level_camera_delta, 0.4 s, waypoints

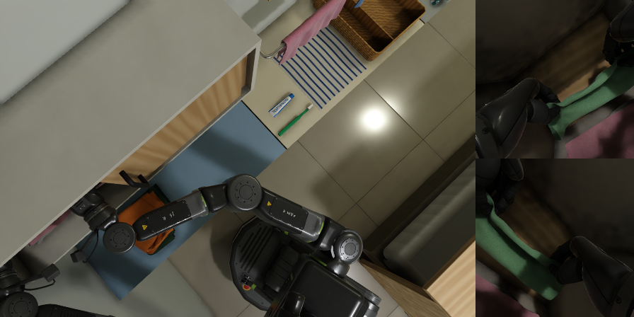R -416 722 66, -52 50 70, -41 -86 30, 0, tips 17 45 121, 22 57 125, 4 55 125, -13 51 122, -27 53 110. L -546 723 -48, -36 72 59, 38 69 -61, 0, tips 16 -45 122, 21 -58 126, 4 -54 124, -12 -49 122, -28 -52 109. Base. Camera 1179, 0 99 12, 100 0 0

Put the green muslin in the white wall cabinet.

R492512508500499499500t502521489i498483493m500493496r500500500l500500500 L490512510500500500501t501491497i499511496m500502499r500499500l500498500 B500500500
